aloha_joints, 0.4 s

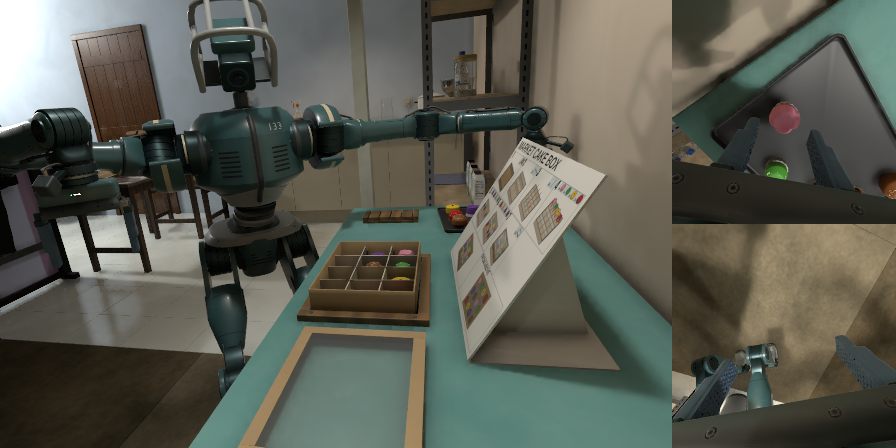R joints 120 71 -108 112 -77 96 -139, 397 -338 163, 0 0 -100, -1 -100 0, 110. L joints 82 89 -81 51 89 -91 -27, 303 738 74, -1 1 -100, 18 -98 -1, 54. Torso joints 264. Base. Camera 1153 -169 373, -90 32 -29, 36 93 -9
[1.439, 1.545, -1.421, 0.893, 1.546, -1.582, -0.469, 0.49, 2.101, 1.236, -1.890, 1.952, -1.346, 1.676, -2.432, 1.00, 0.264, 0.000, 0.000, 0.000]

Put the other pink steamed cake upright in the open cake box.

[1.407, 1.550, -1.441, 0.903, 1.579, -1.540, -0.467, 0.49, 2.101, 1.235, -1.890, 1.952, -1.346, 1.676, -2.432, 1.00, 0.264, 0.000, 0.000, 0.000]
